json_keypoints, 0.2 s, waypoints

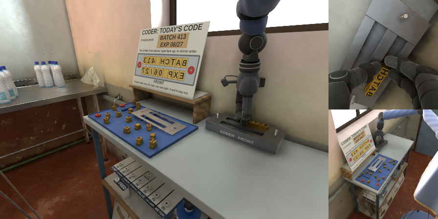R 889 -357 63, 13 0 -99, 83 55 11, 8, tips 0 -15 175, 15 11 176, -15 20 179. Base. Camera 313 -606 320, 58 73 -36, 78 -63 -2
{"arm": {"points": [873.9, -356.6, 182.2, 877.4, -364.2, 61.7, 900.6, -348.9, 64.6], "thumb": [0.0, -14.9, 174.8], "index": [15.2, 11.4, 175.7], "middle": [-15.2, 19.7, 178.7]}, "base": [0.0, 0.0, 0.000]}

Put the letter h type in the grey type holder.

{"arm": {"points": [875.5, -356.4, 180.8, 876.3, -365.6, 60.0, 903.9, -347.4, 63.4], "thumb": [0.0, -18.1, 175.5], "index": [15.2, 13.4, 175.7], "middle": [-15.2, 22.0, 177.8]}, "base": [0.1, 0.0, 0.000]}
